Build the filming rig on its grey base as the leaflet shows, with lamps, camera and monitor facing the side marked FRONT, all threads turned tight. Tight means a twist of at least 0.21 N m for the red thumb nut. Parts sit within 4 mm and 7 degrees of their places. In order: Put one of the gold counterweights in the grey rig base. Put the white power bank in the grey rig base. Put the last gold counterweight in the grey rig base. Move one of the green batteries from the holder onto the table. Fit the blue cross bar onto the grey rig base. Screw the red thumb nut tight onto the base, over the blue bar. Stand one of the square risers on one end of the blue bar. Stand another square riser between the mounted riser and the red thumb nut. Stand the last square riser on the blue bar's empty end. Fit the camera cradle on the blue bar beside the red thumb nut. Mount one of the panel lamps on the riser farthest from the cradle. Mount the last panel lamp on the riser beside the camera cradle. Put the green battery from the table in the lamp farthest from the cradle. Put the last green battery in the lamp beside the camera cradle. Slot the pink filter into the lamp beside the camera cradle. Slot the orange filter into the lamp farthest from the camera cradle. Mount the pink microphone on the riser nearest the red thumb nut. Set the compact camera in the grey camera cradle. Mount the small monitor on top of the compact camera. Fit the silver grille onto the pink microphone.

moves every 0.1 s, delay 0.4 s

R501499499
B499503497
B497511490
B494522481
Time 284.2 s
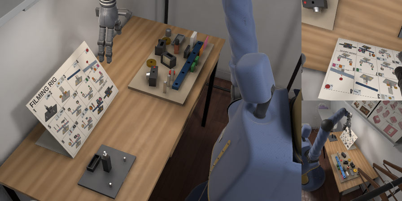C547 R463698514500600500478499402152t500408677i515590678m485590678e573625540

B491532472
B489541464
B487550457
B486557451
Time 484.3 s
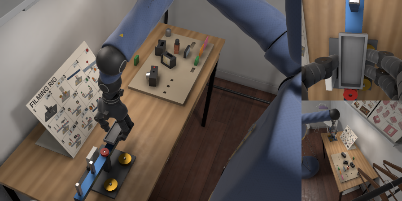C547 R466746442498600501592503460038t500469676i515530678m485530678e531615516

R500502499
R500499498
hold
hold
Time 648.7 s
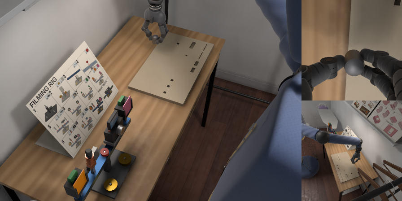C547 R503757602500600501592501460022t500478676i515523678m485523678e598637554

R475485453
R475485452e479493494
R476485452e475481490
R475485452499499500500e474482489
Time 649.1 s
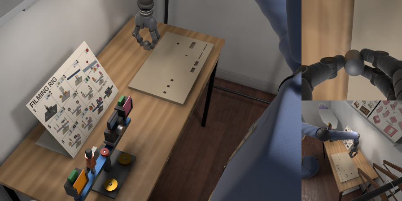C547 R491751579499600501592501460022t500478676i515523678m485523678e593633553

R476485453e476491491
R476486453e475495491
R476485452e475493490
R479485451e475482486
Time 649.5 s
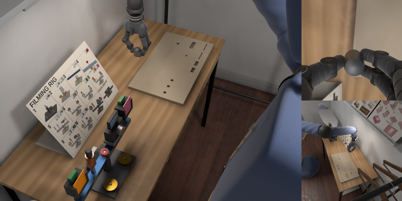C547 R480745558500600501592501460022t500478676i515523678m485523678e584626549

R482485450e476480485
R484485449
R487485448
R489485448
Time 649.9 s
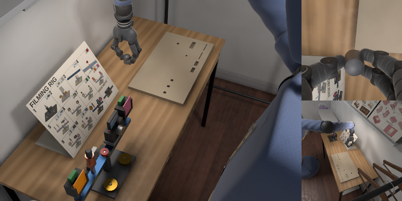C547 R470740540499600500592501460022t500478676i515523678m485523678e574620544

R491486448
R493486447500499500500e480482483
R494485446e479472478
R495484445e480481481
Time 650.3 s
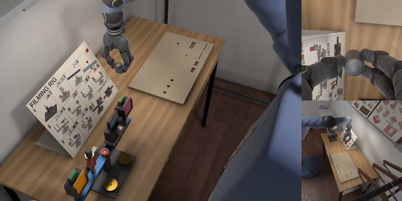C547 R463733515499600500592501460022t500478676i515523678m485523678e565615539

R495485446e480490484
R495487448
R494486448
R494486447
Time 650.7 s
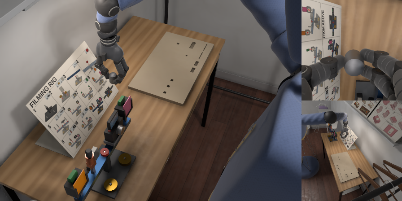C547 R460728495499600501592501461022t500478676i515523678m485523678e556606530

R494485446
R495485446e477493478
R495486446e478481471
R494486447499499500500e479475466
